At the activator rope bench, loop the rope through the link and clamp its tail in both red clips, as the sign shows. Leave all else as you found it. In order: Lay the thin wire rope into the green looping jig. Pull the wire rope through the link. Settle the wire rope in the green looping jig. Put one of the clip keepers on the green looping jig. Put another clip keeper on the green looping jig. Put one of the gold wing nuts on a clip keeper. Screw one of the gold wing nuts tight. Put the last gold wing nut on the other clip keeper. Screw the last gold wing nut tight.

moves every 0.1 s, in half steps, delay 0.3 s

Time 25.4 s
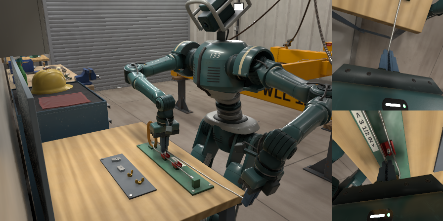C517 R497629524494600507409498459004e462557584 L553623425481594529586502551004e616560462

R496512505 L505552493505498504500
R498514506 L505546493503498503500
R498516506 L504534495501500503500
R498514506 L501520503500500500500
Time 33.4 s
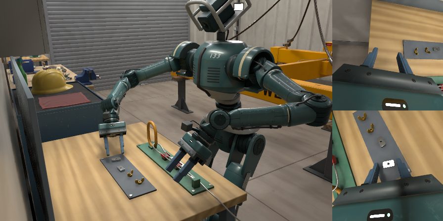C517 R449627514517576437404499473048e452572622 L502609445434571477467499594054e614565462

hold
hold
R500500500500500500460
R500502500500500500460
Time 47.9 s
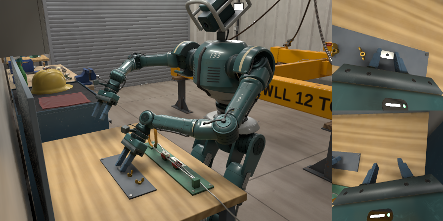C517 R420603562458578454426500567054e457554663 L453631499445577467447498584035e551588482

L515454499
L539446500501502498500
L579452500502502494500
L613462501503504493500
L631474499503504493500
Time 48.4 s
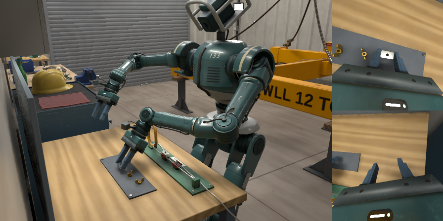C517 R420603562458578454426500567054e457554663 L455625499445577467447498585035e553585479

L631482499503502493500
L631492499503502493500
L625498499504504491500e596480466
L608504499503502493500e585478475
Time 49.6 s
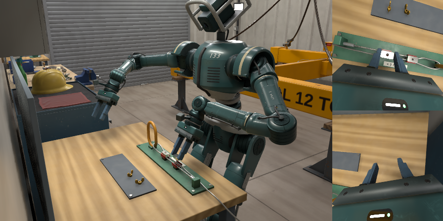C517 R420603562458578454426500567054e457554663 L507621499452583473451500587035e591581464

L499502497
L498504495
L498504495
L498502495
L499506497
L499510497
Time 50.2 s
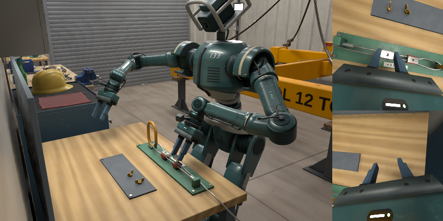C517 R420603562458578454426500567054e457554663 L507622499452583473451500587035e592581464

L500512500
L498510499
L498512499
L499512497
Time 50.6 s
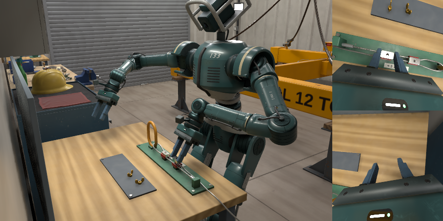C517 R420603562458578454426500567054e457554663 L507623498452583473451500587035e592581465

L499512497
L499510497
L496510499
L497510497
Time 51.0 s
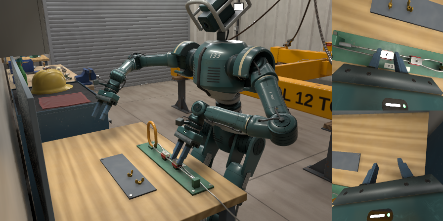C517 R420603562458578454426500567054e457554663 L507626498452583473451499587035e593582465

L500500500
L498500499
hold
hold
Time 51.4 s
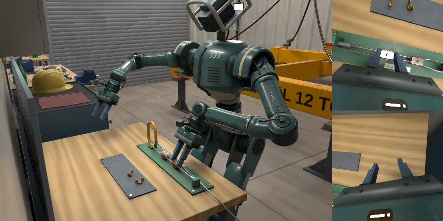C517 R420603562458578454426500567054e457554663 L507626498451583473451499587035e593582465

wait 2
L498500499500500500515
hold
L496500499
hold
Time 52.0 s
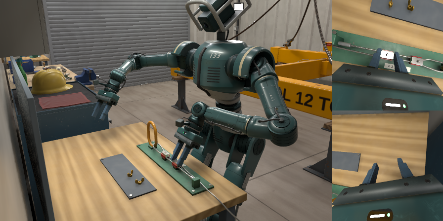C517 R420603562458578454426500567054e457554663 L507626498452583473451500587035e593582465

hold
hold
hold
hold
hold
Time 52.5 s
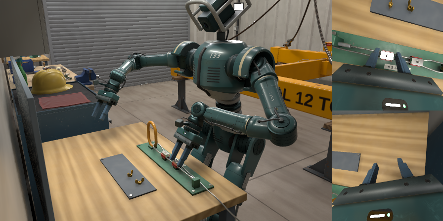C517 R420603562458578454426500567054e457554663 L506626498452583473451500587050e592583465

L502490501
L502476501500500500504
L496458500501504498500
L485448499500510494500
L454458491502530479500
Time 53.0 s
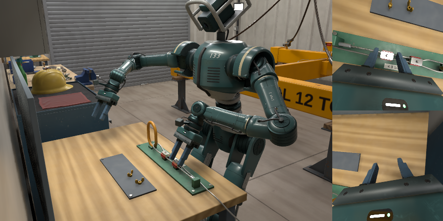C517 R420603562458578454426500567054e457554663 L506624498452583473451499587052e592582465

L419480482503550465500
L396492475505562459500
L392500474505566459500
L398504476504564461500
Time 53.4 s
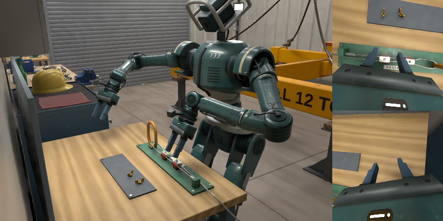C517 R420603562458578454426500567054e457554663 L494616495462591485476506597054e582576463

L412510479503558465500
L422516479501552468500
L433522479502544473500
L447528482502536479500
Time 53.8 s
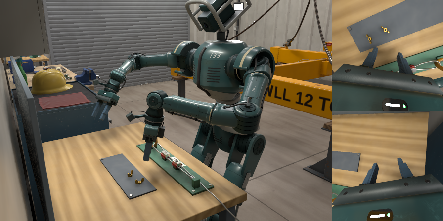C517 R420603562458578454426500567054e457554663 L474618490487599499522504598054e557570468

L468530488501520487500
L490530494498508495500
L501522498
L502512501
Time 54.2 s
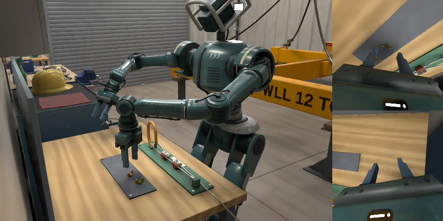C517 R420603562458578454426500567054e457554663 L465622488501600502542498591054e540567479

hold
hold
L501508498499500502494
L503518499499502502500
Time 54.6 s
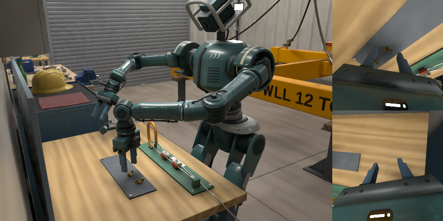C517 R420603562458578454426500567054e457554663 L465625488501600500543499590054e540568480

L504528500497504501500
L504534501497506501500
L502530501
L500520500
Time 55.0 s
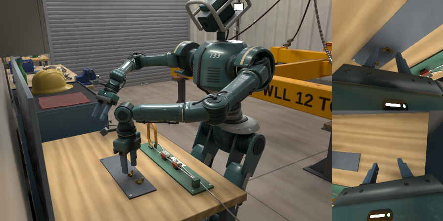C517 R420603562458578454426500567054e457554663 L465629488500600499545501589048e541569480

L500510500
hold
hold
L500500500500500500460
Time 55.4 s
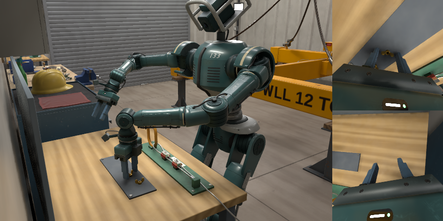C517 R420603562458578454426500567054e457554663 L465633488500600499546501589048e541571480

L500502500500500500460
L500502500500500500460
L500500500500500500462
L500500500
hold
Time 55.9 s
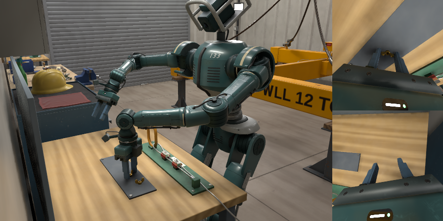C517 R420603562458578454426500567054e457554663 L465633488500600499546501589033e541571480

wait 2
L500488500
L501474503500498500500
L506458507500492500500
L514450514500482500500
L533456532501458498500
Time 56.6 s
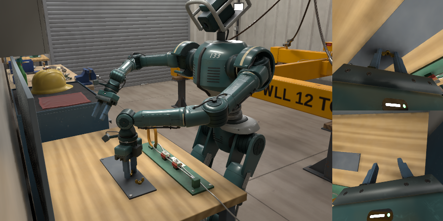C517 R420603562458578454426500567054e457554663 L465631488500600499545501589033e541570480

L553468552501436498500
L566478562501420498500
L567480564501414496500
L567486566501414496500
